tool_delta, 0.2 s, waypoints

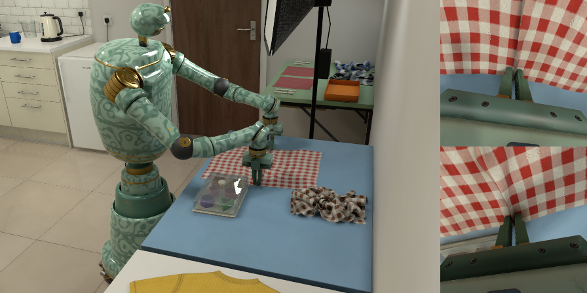R 128 844 1458, 0 100 0, 95 0 -30, 7. L 210 844 1767, 1 100 0, -95 1 32, 8. Base. Camera 1638, -1 43 90, 100 2 0

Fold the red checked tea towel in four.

R499500502500500500495 L500500503500500500495
